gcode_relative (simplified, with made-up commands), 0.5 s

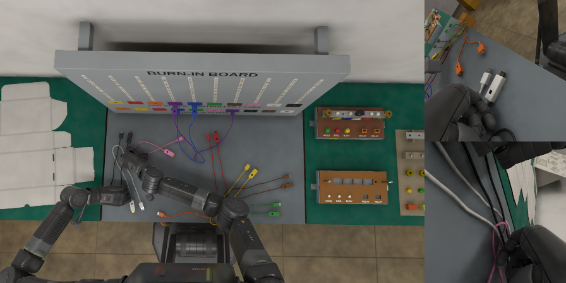R 422 233 2, 62 -3 -79, 6 100 1, 13, tips 17 27 106, 17 66 107, 6 43 74, -10 40 66, -21 39 60. L 252 289 -4, 20 -5 -98, 22 98 0, 3, tips 18 -33 106, 18 -59 106, 6 -43 74, -10 -40 66, -21 -39 59. Base. Camera 308 -67 1275, 13 -1 -99, 1 -100 1

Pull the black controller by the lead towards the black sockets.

T1 G91 G1 X-0.3 Y-0.2 Z0.2 A0.0 B0.0 C0.0 S14.8
T1 M100 (index) -0.1 1.0 0.6
T2 G91 G1 X-0.3 Y0.0 Z0.1 A0.0 B0.0 C0.0 S0.0
T2 M100 (thumb) 0.4 -3.7 -0.6
T2 M100 (index) 0.8 6.6 -0.8
